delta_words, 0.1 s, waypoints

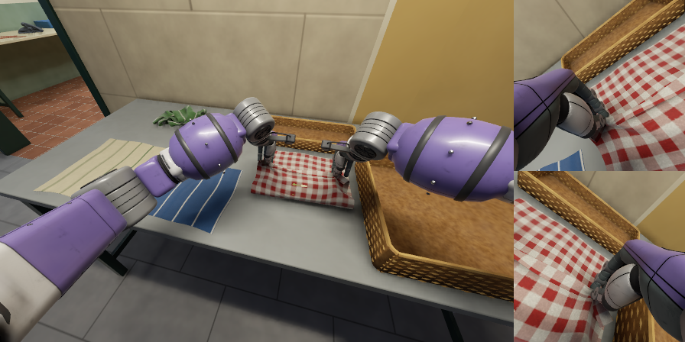R 235 400 420, 1 100 0, 25 0 97, 0, tips 17 45 122, 22 56 126, 6 51 125, -13 48 122. L 35 398 471, 0 100 0, -25 0 -97, 0, tips 16 -50 121, 23 -58 126, 6 -55 125, -12 -51 122. Base. Head 14 43. Camera 470, 0 68 73, 100 0 0

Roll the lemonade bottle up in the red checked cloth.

R right 2 down 6 away 7 tipaway 0t504534479i498472486m499490494r500500500 L right 2 down 7 away 7 tipaway 0t505471481i497526487m500513493r500498500 B500500500
